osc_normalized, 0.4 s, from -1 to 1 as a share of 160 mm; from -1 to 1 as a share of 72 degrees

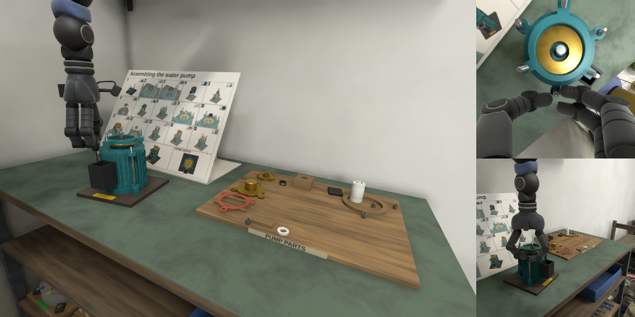R 644 3 129, 0 0 -100, -89 -46 0, 8, tips 0 -16 158, 15 16 160, -15 12 159. Base. Camera 142 -498 303, 93 20 -30, 22 -97 4

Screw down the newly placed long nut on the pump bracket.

[-0.008, -0.008, -0.011, 0.001, 0.000, 0.155, 1.00, 0.000, 0.027, 0.001, 0.000, -0.013, -0.004, 0.000, -0.024, 0.003, 0.000, 0.000, 0.000]
